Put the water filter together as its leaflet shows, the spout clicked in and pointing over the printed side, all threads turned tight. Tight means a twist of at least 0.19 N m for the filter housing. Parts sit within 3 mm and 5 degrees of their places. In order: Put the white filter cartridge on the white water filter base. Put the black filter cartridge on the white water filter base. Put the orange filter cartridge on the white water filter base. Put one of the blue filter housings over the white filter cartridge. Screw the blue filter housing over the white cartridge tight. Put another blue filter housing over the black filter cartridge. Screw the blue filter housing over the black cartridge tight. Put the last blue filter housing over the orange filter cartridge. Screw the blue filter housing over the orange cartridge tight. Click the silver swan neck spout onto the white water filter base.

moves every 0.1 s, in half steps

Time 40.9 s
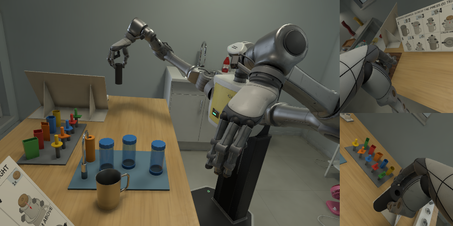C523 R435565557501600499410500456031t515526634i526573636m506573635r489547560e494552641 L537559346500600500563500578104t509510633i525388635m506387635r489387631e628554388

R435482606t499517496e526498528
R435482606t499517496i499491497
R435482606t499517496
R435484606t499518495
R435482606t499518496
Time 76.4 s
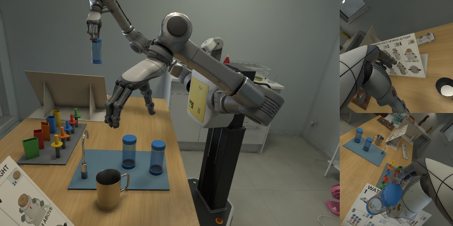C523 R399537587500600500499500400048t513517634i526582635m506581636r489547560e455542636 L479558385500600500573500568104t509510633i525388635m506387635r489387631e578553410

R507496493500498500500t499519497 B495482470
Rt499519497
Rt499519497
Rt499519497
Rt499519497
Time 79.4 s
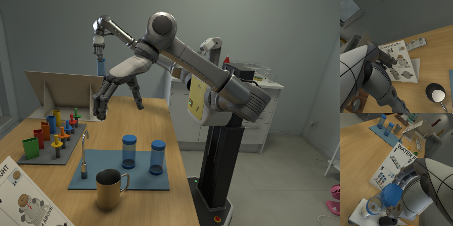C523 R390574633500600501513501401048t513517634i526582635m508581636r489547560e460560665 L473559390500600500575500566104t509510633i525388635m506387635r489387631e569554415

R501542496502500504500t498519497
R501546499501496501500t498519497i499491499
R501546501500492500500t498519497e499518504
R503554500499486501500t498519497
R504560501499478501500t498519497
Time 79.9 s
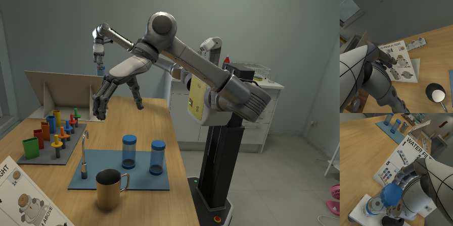C523 R389589632498600501522502402048t513517634i527582636m508581636r489547560e461566669 L473559390500600500575500566104t509510633i525388635m506387635r489387631e569553415

R503564500500476500500t498519497
R501562501500478500500t498519497
R501554501500482500500t498519497
R503542500500488500500t498519497
R504530501t498519497
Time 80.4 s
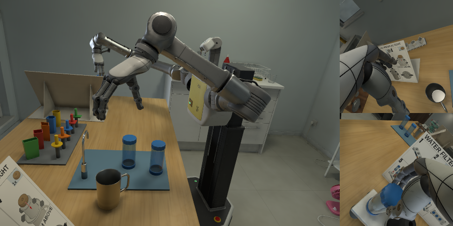C523 R389604632498600501538502407048t513517634i527582636m508581636r489547560e459574668 L473559390500600500575500566104t509510633i525388635m506387635r489387631e569553415

R504518501500498500500t498519497
Rt498519497
Rt498517497i498489498m499490497
Rt498517497
Rt498517497
R501500501500514500500t498518496
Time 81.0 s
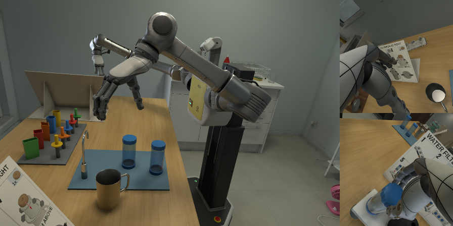C523 R389605632498600501538502408048t513518634i526583636m507582636r489547560e459576668 L473559390500600500575500566104t509510633i525388635m506387635r489387631e569553415

R500500503500556500500t498518496e533500550
R500500506500592500500t498518497
R499500507499606501500t498518497
R499500507499610501500t498517497
R499502507499610501500t498517497e567472560
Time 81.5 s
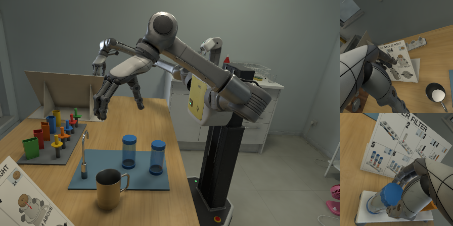C523 R389606633500600503461503408048t513518634i527583636m507582635r489547560e474574687 L473559390500600500575500566104t509510633i525388635m506387635r489387631e569554415

R499502507500610503500t498517497
R501502508500608503500t498518497
R501502508500608503500t498518497
R502502507500610503500t498518497
R502502507500610503500t498518497
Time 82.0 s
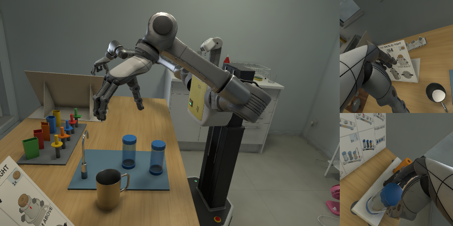C523 R389606633502600502403503476048t513517634i527582635m507581635r489547560e481570692 L473559389500600500575500566104t509510633i525388635m506387635r489387631e569554415

R502502507501608501500t498518497
R502502507503610500500t498518497
R503502508503610500500t498519497i498491499m500492498e432510432
R505502507503610500500t499519497e439482427
R506502505503610497500t499520497e446452420
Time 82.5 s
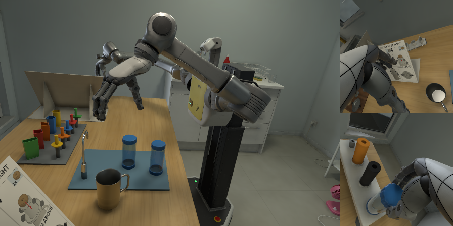C523 R390606633502600498438503578048t513516634i526581635m507580635r489547560e467570678 L473559389500600500575500566104t509510633i525388635m506387635r489387631e569554415

R504502504503608497500t499520497i499492499e455430415
R504502504504608498500t499520497e462414405
R504502504504608498500t499520497e470412396
R504502504501610499500t499520497e472428390
R504500504503596500500t499520497e476454401
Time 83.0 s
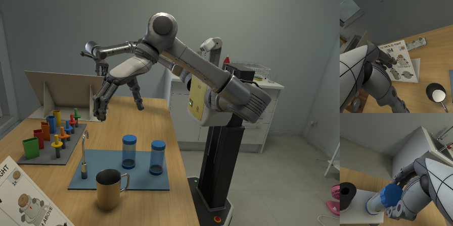C523 R390606633501600497537502593048t513516634i527581635m508580635r489547560e458549653 L473559389500600500575500566104t509510633i525388635m506387635r489387631e569554415

R502500504503552500500t499520497m499494499
R503500505t499520497
Rt499520497
Rt499520497
R503498503500500500500t499520497i499493499
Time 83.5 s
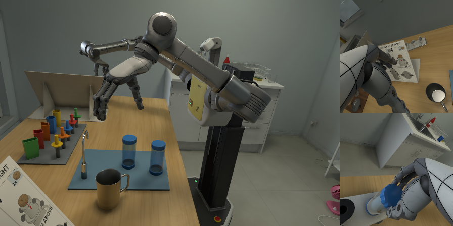C523 R390606633500600498557502582049t513515634i526580636m507580635r489547560e457546647 L473559389500600500575500566104t509510633i525388635m506387635r489387631e569554415

Rt499520497
Rt499521497
Rt499520497
R503498503500500500500t499520497
Rt499520497
Rt499521497
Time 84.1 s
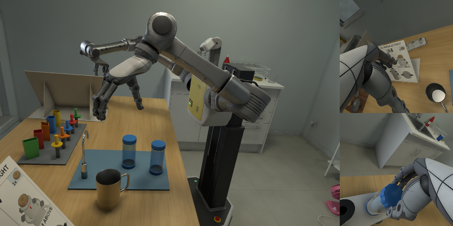C523 R390606633500600498558502581048t513516634i526581636m507580636r489547560e457546647 L473559389500600500575500566104t509510633i525388635m506387635r489387631e569554415

Rt499521497
Rt499517498i499494499
R503500505500496500500t500507499i499497499m500498499
R503502505499494499500t500499500i500501500m500501500e498498490
R503502505499494499500e498494487
Re498496487
R501500501500494500500t500501500i500502500m500502500
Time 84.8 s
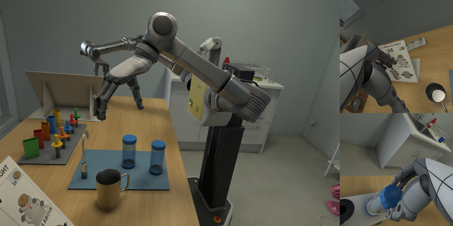C523 R391606633501600498556502583053t512512634i526581636m507581636r489547560e457544646 L473559389500600500575500566104t509510633i525388635m506387635r489387631e569554415

R501500501500492500500t500499500i500503500m500503500e498494490
R500500503501464501500t499496500i500507500m500507500r500499502e507486507
R499498501504428501500t499494500i500509500m500510500r500497506
R501496501503404503500t499496500r500497507
R500498500500394503500t500499500i499503500r500498507e541486574
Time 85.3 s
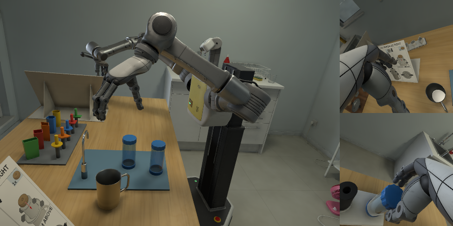C523 R390606633501600500511500599068t511507634i526591636m507591636r489544566e462540654 L473559389500600500575500566104t509510633i525388635m506387635r489387631e569554415

R499498501499392501500t500502500r500499505
R501498501499390499500t500503500
R501498501497390500500r500500502e556512587
R501498501497392503500
R503498500496392502500
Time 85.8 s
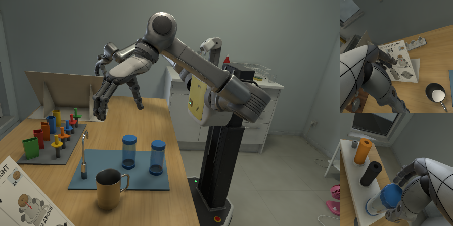C523 R390606633501600501420500560066t512509634i525592636m507592636r489543571e477541677 L473559390500600500575500566104t509510633i525388635m506387635r489387631e569554415

R503498503497390500500
R502498504496392502500e550516552
R501496501496396502500
R501494501496402502500
R500496503496408502500
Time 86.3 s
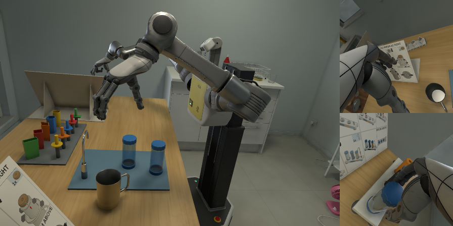C523 R390607633502600502403502474066t512509634i525592636m507592636r489543571e488546689 L473559390500600500575500566104t509510633i525388635m506387635r489387631e569554415

R500496503496412502500
R499496501497410500500e461538487
R500496500497406500500
R501498501497400500500
R501496499499394499500
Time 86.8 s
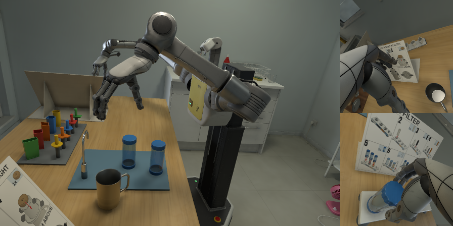C523 R390606634500600501458501409066t512510634i525592636m507592636r489543571e478553684 L473559390500600500575500566104t509510633i525388635m506387635r489387631e569554415

R503498497499392499500
R503498497499396499500
R503498497500432497500
R504498498501474496500
hold
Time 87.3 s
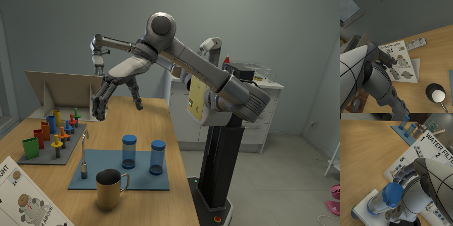C523 R389606633500600500537500407066t512510634i525592636m507592636r489543571e462560668 L473559389500600500575500566104t509510633i525388635m506387635r489387631e569554415

hold
R503500500500500500500
hold
Rt500502500i500498500m500497500
R501498501500502500500t501504500i500496500m500495500
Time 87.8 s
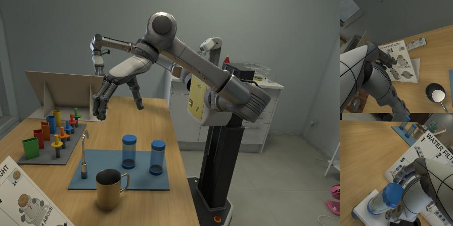C523 R390606633500600500538500407066t512510634i525592636m507592636r489543571e461560667 L473559390500600500575500566104t509510633i525388635m506387635r489387631e569554415

R503496503500504500500t501504500i500496500m500495500
R503498503500504500500t501504500i500496500m500495500
R503498500500504500500t501504500i500496500m500495500
R503498500500504500500t501504500i500495500m500500499
Rt501504500i500499500m500501500e498494493
